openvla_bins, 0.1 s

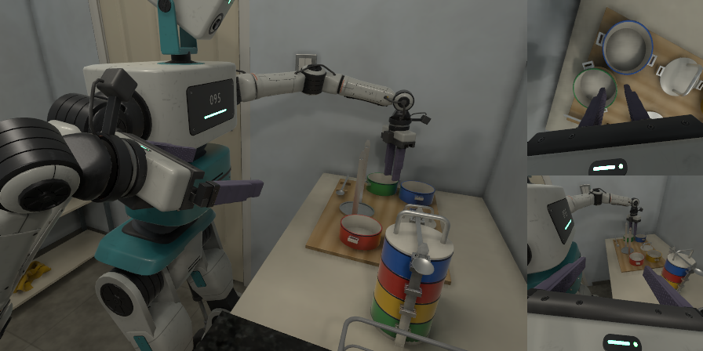R -69 -8 479, 47 0 88, 81 39 -43, 128. L 453 -3 1084, 3 92 39, 17 38 -91, 40. Base. Camera 507, 1 -92 -38

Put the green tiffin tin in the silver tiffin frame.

128 128 128 128 128 128 255 128 131 129 128 128 128 80 128 128 128
